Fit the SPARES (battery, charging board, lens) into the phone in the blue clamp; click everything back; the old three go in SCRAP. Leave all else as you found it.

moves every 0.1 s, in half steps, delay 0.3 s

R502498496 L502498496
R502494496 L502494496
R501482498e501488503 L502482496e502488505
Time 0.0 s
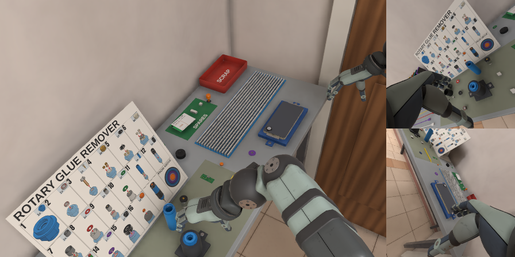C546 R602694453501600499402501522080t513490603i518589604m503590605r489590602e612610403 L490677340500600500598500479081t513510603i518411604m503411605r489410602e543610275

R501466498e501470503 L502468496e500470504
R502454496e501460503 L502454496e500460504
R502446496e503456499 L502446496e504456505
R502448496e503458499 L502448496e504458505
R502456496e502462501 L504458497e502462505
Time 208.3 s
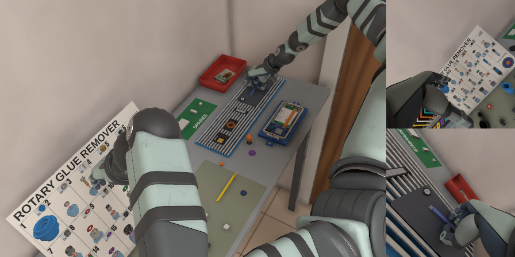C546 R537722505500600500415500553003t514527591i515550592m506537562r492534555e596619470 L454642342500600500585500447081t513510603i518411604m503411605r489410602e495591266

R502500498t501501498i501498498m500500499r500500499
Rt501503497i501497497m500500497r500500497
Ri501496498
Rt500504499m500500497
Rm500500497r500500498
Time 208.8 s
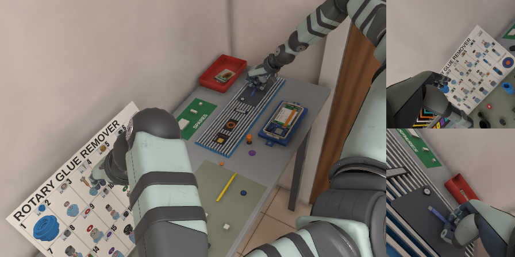C546 R537722505500600500415500553000t515530590i516546591m506537561r492534555e596619470 L454642342500600500585500447081t513510603i518411604m503411605r489410602e495591266

Rr500500498
hold
Rm500500498r500500498
R500496498
R502492498
R502486498
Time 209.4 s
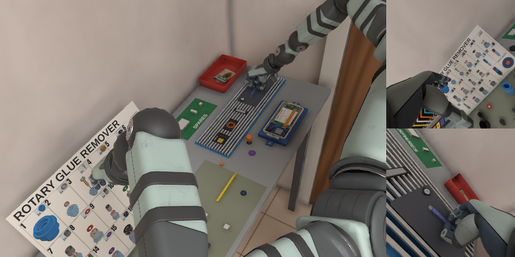C546 R537722505500600500415500553000t515530590i516546592m506537557r492534551e596619470 L454642342500600500585500447081t513510603i518411604m503411605r489410602e495591266

R503478496m500501499r500501499
R509466483
R515458466500504500500
R527468439
R538482417500504500500
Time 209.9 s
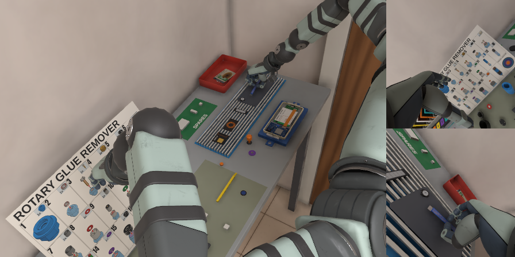C546 R537720505500600500415500553000t515530590i516546592m506537555r492534549e598617470 L454642342500600500585500447081t513510603i518411604m503411605r489410602e495591266

R544492407500506500500
R544496405498506500500
R544500405498504500500e545504496
R544502407500504500500e543512496
R538506421500506500500e529514498
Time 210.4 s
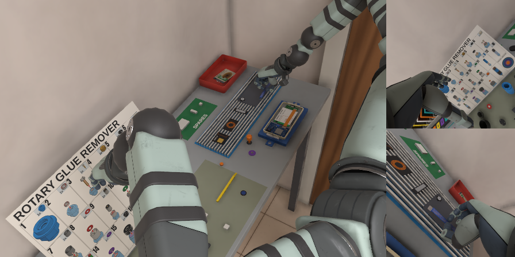C546 R546713488500600501418500557000t515530591i516546592m506538554r492535548e610609469 L454642342500600500585500447081t513510603i518411604m503411605r489410602e495591266

R529510440e512514500
R520516458500504500500e502518502
R514518474500506498500e495520503
R508514489e492514503
R503510496e492506503
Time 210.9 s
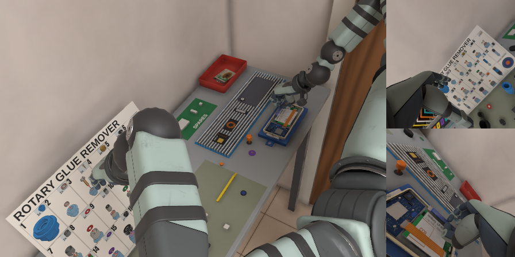C546 R556714466499600500420499560000t515530591i516546592m506538554r492535548e620612468 L454642342500600500585500447081t513510603i518411604m503411605r489410602e495591266

R500504498e496504501
Re498498502
hold
hold
hold
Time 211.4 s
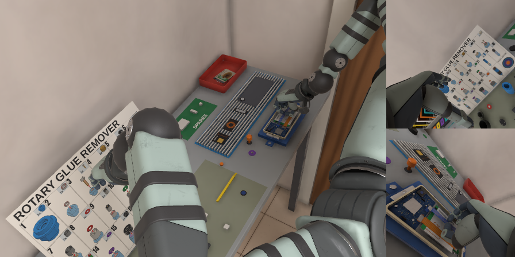C546 R557717462500600500422500562000t515530591i516546592m506538554r492535548e619615469 L454642342500600500585500447081t513510603i518411604m503411605r489410602e495591266

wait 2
R502502500500502502500i500497499r500501500
R500506500t501503499m500499501
R500506500500502500500r500500501
R500504500t500502499i500498499m500499502
R502504498r500499502
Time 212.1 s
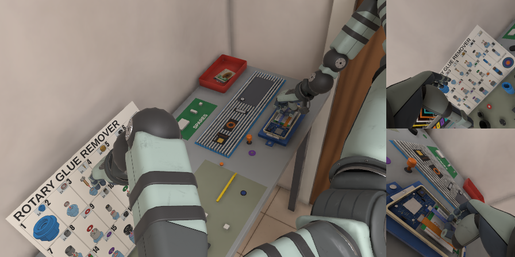C546 R557718462500600500422500563000t515530591i516546592m506538554r492535548e619615469 L454642342500600500585500447081t513510603i518411604m503411605r489410602e495591266

R502504498m500500502
R502504498r500500502
R502504498m500500502
hold
hold
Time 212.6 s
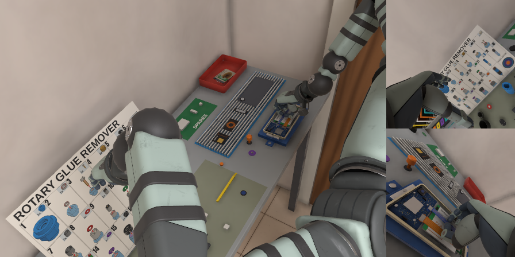C546 R557720462500600500423500563000t514530591i516546592m506537556r492535550e617616469 L454642342500600500585500447081t513510603i518411604m503411605r489410602e495591266

Rt500501500i500499500
hold
Rt500499500i500501500
hold
Rt500498500i500502500
Rm500500499
Rt500496500i499504500
Rt500494500i499506501
Ri499507501
Rt500495501
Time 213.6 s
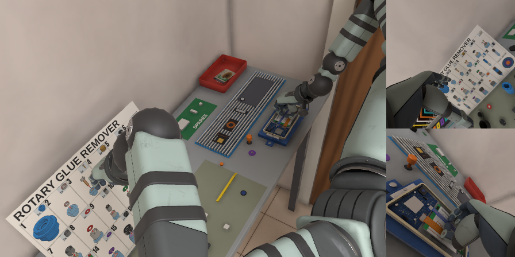C546 R557720462500600500423500563000t514529590i516547591m506537558r492535551e617616469 L454642342500600500585500447081t513510603i518411604m503411605r489410602e495591266

R502500500i499504501
R502498500
R502496500
R502492498
R502486498t500500501i500499501
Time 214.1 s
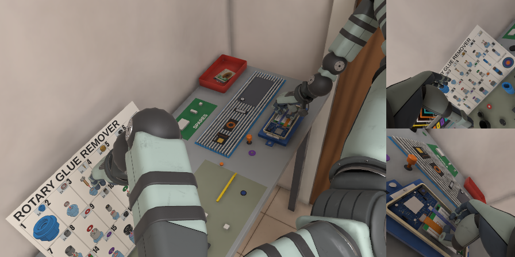C546 R557720462500600500423500563007t514524590i515553591m506536557r492535551e617616469 L454642342500600500585500447081t513510603i518411604m503411605r489410602e495591266

R502486498t500503500i500499500m500500503r500499502
R502490498m500500504r500499503
Rr500499503
Rm499500502r500500502
Rt500501500
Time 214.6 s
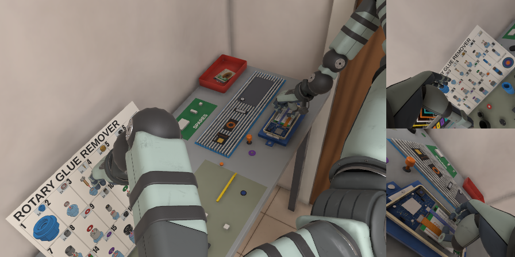C546 R557718463500600500423500563009t514523591i515554592m506536558r492535552e618615469 L454642342500600500585500447081t513510603i518411604m503411605r489410602e495591266

Rm500500501r500500501
R502498498500498500500i500498500m500500501
R502498498500486500500t500503500i501495500
R500500498500472500500t500504500i501495500
R500500498500464500500i501495500
R502498498502464500500t500503500i500495500
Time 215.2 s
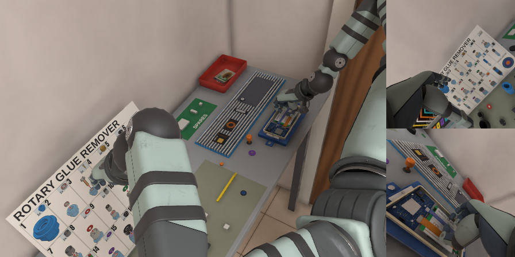C546 R557717462500600500422500563006t514526591i515553592m505536562r492534555e619615469 L454642342500600500585500447081t513510603i518411604m503411605r489410602e495591266

R502498498502464500500t500502500i500495500
R500500498500464500500t500503500i500495499
R500500498500464500500t500504500
R500498498500464500500t500504500e496492499
R502498498500464500500t500504500
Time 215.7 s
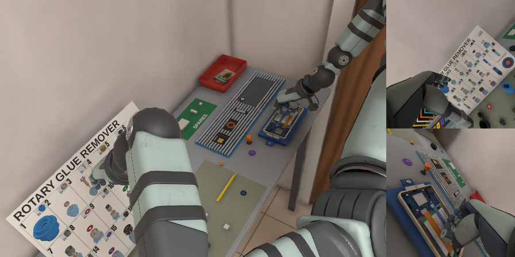C546 R557717462500600500407500536000t515530591i516546592m505536562r492534555e623614468 L454642342500600500585500447081t513510603i518411604m503411605r489410602e495591266

R502498498500464500500t500501499
R501500496500464500500t501502498i501497498m500500499r500500499
R500500498500464498500i501496498m500500498r500500498
R500498498500464500500m500500497r500500497
R500498498500468500500t500502499
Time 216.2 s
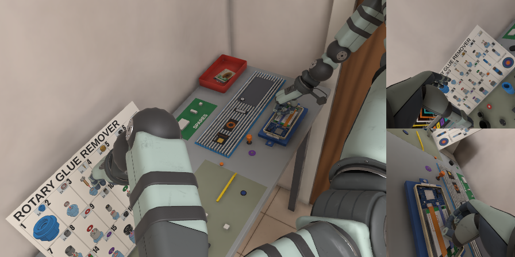C546 R557717462500600500400500503000t514534591i516544592m505536562r492534555e621611468 L454642342500600500585500447081t513510603i518411604m503411605r489410602e495591266

R502504498500480500500m500500498r500500498
R502506498m500500498r500501498
R502506498
R500506498
R500506500
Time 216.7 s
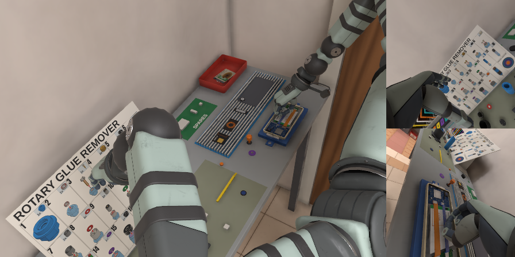C546 R557718462500600500404500473000t515533590i516542591m505536559r492534552e615610468 L454642342500600500585500447081t513510603i518411604m503411605r489410602e495591266

R502506500t500502499i500498499
R504510501t500504498i500497498
R504516503t501508496i501494496m500501499
R506522503t502510495i502492495m500500498r500501498
R505528505m500500497
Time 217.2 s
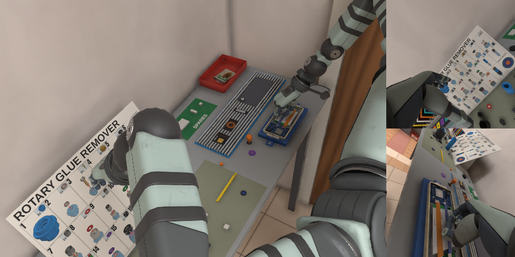C546 R557719462500600500404499473000t515533590i517542591m505536558r492535551e615611469 L454642342500600500585500447081t513510603i518411604m503411605r489410602e495591266

R507528505i501492497
Rm500500498r500501498
Rm500501498
hold
Rt501510497
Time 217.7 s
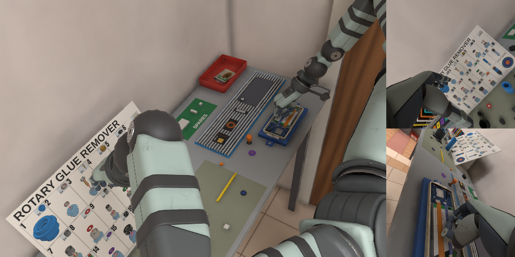C546 R556720462498600500404498473000t515532588i517541589m505536555r492536549e614612469 L454642341500600500585500447081t513510603i518411604m503411605r489410602e494591267

hold
R510524503
R510518503e500512502
R508510501e504508501
R508504501
R506498499
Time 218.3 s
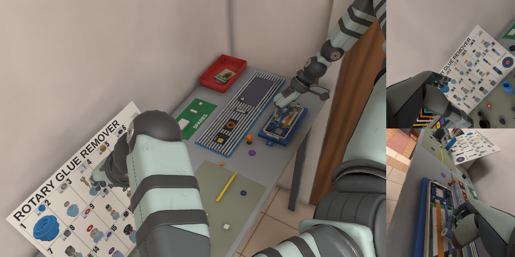C546 R556720462498600500404498473000t515532588i517541589m505537553r492536548e614612469 L454642341500600500585500447081t513510603i518411604m503411605r489410602e495591267

R506492499t501510496i501493496
R504484499r500500499
R503474496t501510495i501492495
R503470496
R500480498
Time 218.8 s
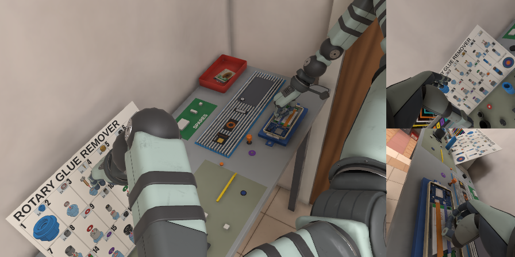C546 R557719462500600500404500473000t515533590i517541591m505537553r492536548e616611469 L454642342500600500585500447081t513510603i518411604m503411605r489410602e495591266

Rt502510494
hold
hold
Rt501508496i501494496m500501498r499501499 L502498498
Rt500502499i500499499r499500499
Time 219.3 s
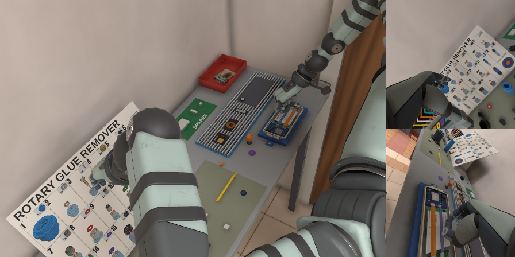C546 R557714462500600500404500473000t514534590i517541591m505537553r492536547e617607468 L454642342500600500585500447081t513510603i518411604m503411605r489410602e495591266

R500498498m500500501r500499501
Ri500500499m500499503r500498503
Rm500499504r500499504
Rm500499503r500499503
Rt501501499i500499500m500500502
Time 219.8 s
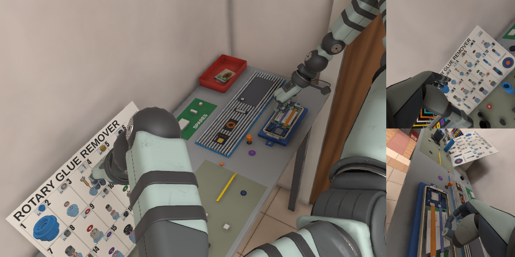C546 R557715462500600500404500473000t514533590i516542591m505538552r491536546e617607468 L454642342500600500585500447081t513510603i518411604m503411605r489410602e495591266

Rt500497504i499506506m500498505
Rt500483512i499521514m499502524r500500501
Rt498467514i501536514m499526544r500499503
Rt498461509i503538507m499548544r500499504
Rt500472503i504525500m501546526r500499504
Rt500484498i504511498m501529507r500500503
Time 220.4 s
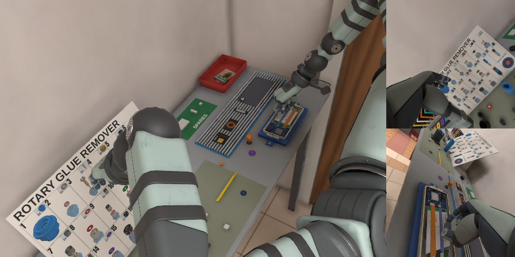C546 R557715462500600500404500473000t514529595i515550598m505535562r491535550e617607468 L454642342500600500585500447081t513510603i518411604m503411605r489410602e495591266

Ri503505498m501516499
hold
Rm500505500
R500492498502504500500t499508501i500497500m500494500
R499480496502510502500t500512501i500494500m500489500
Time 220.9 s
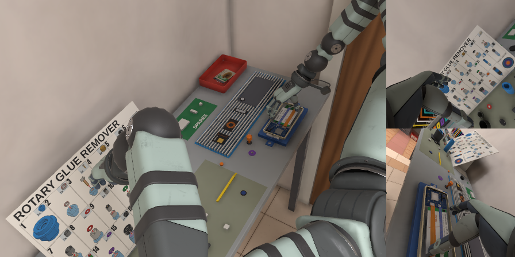C546 R556715462500600500404500473080t513491604i520587605m505584605r491534555e617607468 L454642342500600500585500447081t513510603i518411604m503411605r489410602e495591266

R488470486503516505500t500514501i500492500m500488500
R469466473503518505500t500512500i500493499m500489500
R451472461503518505500t500511500i500493499m500490500
R436484452503518505500t500512500i500492500m500489500
R427492447504518503500t500512500i500490500m500489500
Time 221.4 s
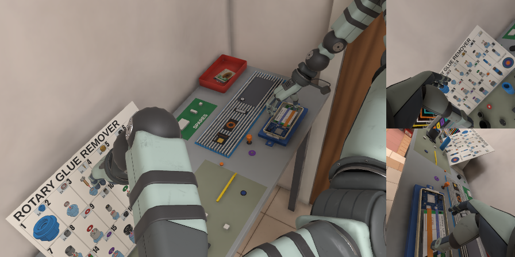C546 R555711461498600501402499480066t513500604i520579606m505580605r491534555e619605467 L454642342500600500585500447081t513510603i518411604m503411605r489410602e495591266

R423496442503518505500t500511500i500489500m500488500
R431498446503516507500t500505500i500489500m500493500
R444500454503516507500t500502500i500495500m500495500
R462504466503518505500t500502500i500495500m500497500
R477508478503518505500i500498500
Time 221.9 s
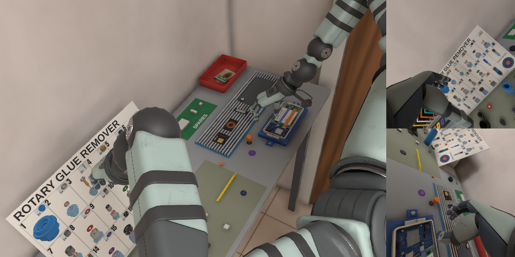C546 R538707449496600506400496497035t513517604i520566606m505563605r491534555e604605468 L454642342500600500585500447081t513510603i518411604m503411605r489410602e495591266

R486510488503514505500t500508498i500495499m500496499r500500498
R495508495t500501500i500498500m500499500r501500500
R500504500t500503499i500497499m500498499
R502502500t500498501i500500501m500501500r500500501
hold
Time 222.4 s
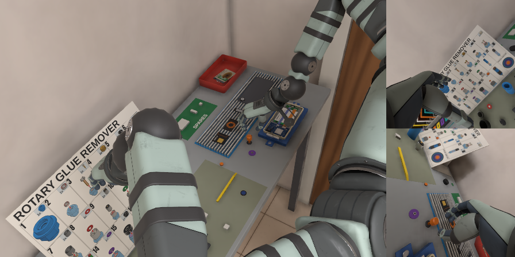C546 R527709440493599510401492512023t513522604i520558605m505557605r491534555e587608466 L454642342500600500585500447081t513510603i518411604m503411605r489410602e495591266

Ri500501500m500501501
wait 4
R504500501
hold
hold
hold
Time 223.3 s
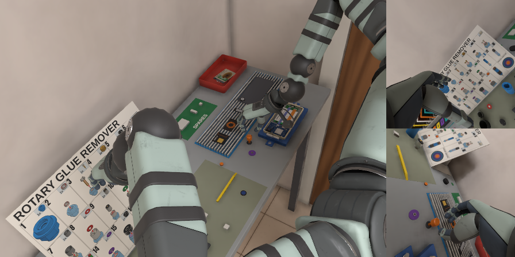C546 R527710440493599510401491513022t513522605i520557605m505557605r492534555e586608466 L454642342500600500585500447081t513510603i518411604m503411605r489410602e495591266

R501506496
R499514490
R498516488
R497516490
R499520496500500500500
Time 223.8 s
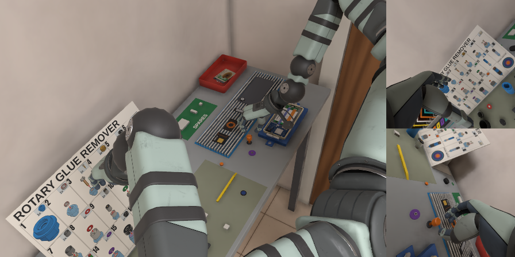C546 R527711440493599510401491513022t513522605i520557605m505557605r492534555e586609466 L454642342500600500585500447081t513510603i518411604m503411605r489410602e495591266

R502526498
R502528498e494530501
R502526500
R504518501
R502512500
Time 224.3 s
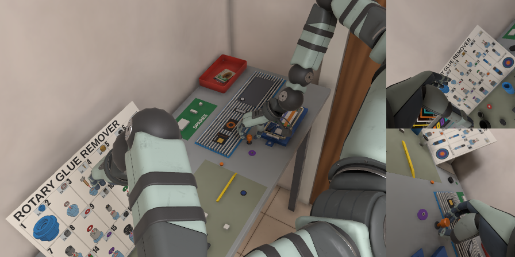C546 R526716438493599510401492512022t513522605i520557605m505557605r492534555e582614466 L454642342500600500585500447081t513510603i518411604m503411605r489410602e495591266

hold
hold
hold
Rt500502500i500499500m500498500
Rt500505500i500496500m500495500
Rm500495500
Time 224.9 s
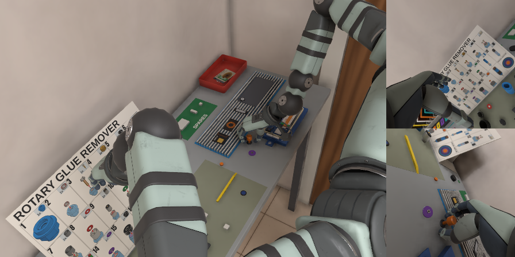C546 R526721438493599510401492512022t512522604i520557605m505557605r492534555e581618466 L454642342500600500585500447081t513510603i518411604m503411605r489410602e495591266

Rt500505500i500496500m500495500
Rt500505500i500496500m500495500
Ri500496500m500495500
Rt500505500i500496500m500494500
Rt500505500i500495500m500494500
Rt500505500i500495500m500494500
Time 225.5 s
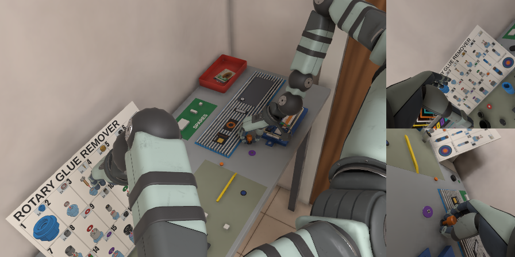C546 R526721438493599510401492512011t512528605i520552605m505550606r492534555e581618466 L454642342500600500585500447081t513510603i518411604m503411605r489410602e495591266

Rt500505500i500498500
Rt500504498m500497498
Rt501510496i499496498m500495496r500500498
R504502499t502515494i498493497m499493495
Ri498492497m499493496r500500497
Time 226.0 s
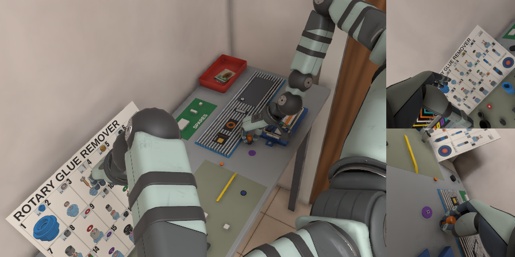C546 R526721439492599510401491512002t512532605i520548606m505545607r492534555e581618466 L454642342500600500585500447081t513510603i518411604m503411605r489410602e495591266

Rt501508497i499494498m500498499
Ri499494498r500500498
Rr500500498
Rr500500498
hold
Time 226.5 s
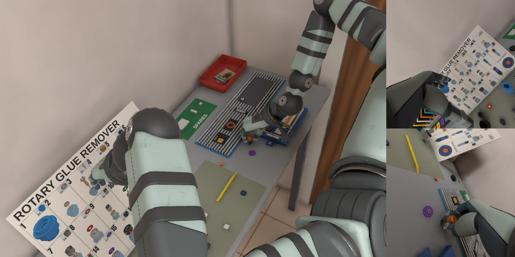C546 R526721438493599510401492512000t512535604i520548605m505542604r492534553e581619466 L454642342500600500585500447081t513510603i518411604m503411605r489410602e495591266

R502498498r500500498
R502492498
R502484498
R502474498t501509497i498493498r500501498
R500462500500498502500t501510496i498492497m500497499
R502456512500490500500t502509497
R499454534498482500500t502508497i499493497m500498499r500501499
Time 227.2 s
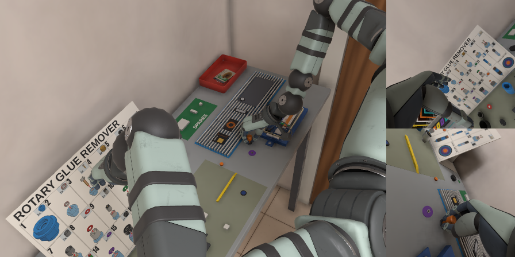C546 R526721439493599510401492512000t513534604i520548606m505542604r492534549e581618466 L453642342500600500585500447081t513510603i518411604m503411605r489410602e495591266

R495466566498478500500i499494498
R493480594498478500500
R493490604498478500500
R491496604498476500500t503510497i498493498m499497499r500501500
R494500586498476498500t503511496i498492497m499496499e502512502
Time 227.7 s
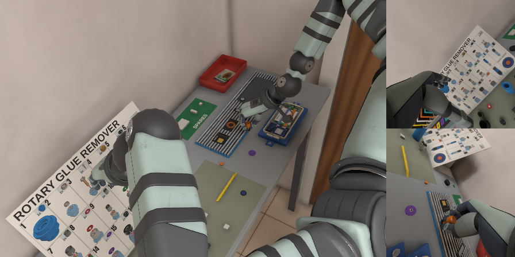C546 R525710446492599508400492501000t512534604i520547605m506542604r492536547e590608467 L454642342500600500585500447081t513510603i518411604m503411605r489410602e495591266

R494504568498478500500t503512496i498491497
R497510546498478500500
R500512528500478500500
R500512512500486500500
R500508502t502508497i498493497m500499499
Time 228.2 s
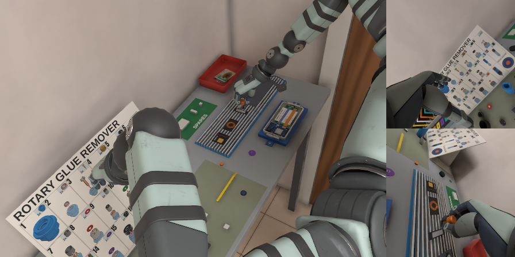C546 R522710471491600504402492480000t512535604i520548605m505541605r492537547e594609468 L454642342500600500585500447081t513510603i518411604m503411605r489410602e495591266

R502504498
R502500498
hold
hold
hold
